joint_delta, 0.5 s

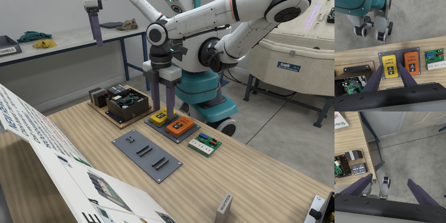R joints 141 27 -113 81 -47 100 -132, 440 -159 1103, 0 0 -100, 0 -100 0, 128. L joints -6 131 19 131 -52 71 66, 307 280 941, 0 0 -100, -37 93 0, 56. Torso joints 254. Base. Camera 517 820 1319, -32 -77 -55, -92 40 -2

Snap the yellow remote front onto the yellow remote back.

L503501503497505505498473 B500500500
